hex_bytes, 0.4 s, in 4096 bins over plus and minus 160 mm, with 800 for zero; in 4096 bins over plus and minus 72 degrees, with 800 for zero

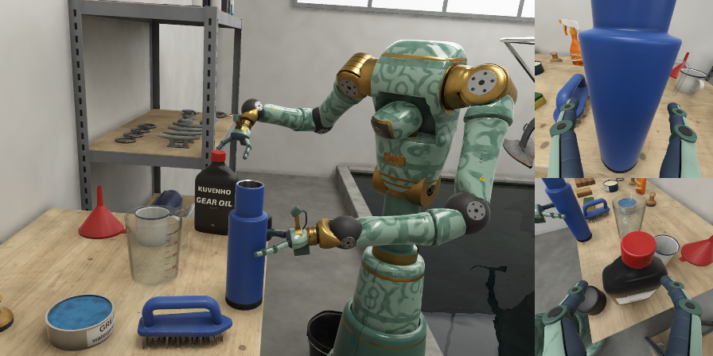R -79 306 1179, -29 60 -75, -94 -1 35, 72, tips 0 -42 96, 0 42 97. L 6 386 806, -98 17 -3, -3 0 100, 83, tips 0 50 96, 0 -50 97. Camera 520, 2 30 95, 100 -6 0

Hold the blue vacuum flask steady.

4DE4EF94D7217C88B20158007EC80680080080080080296680080080001B8007E780080081F800
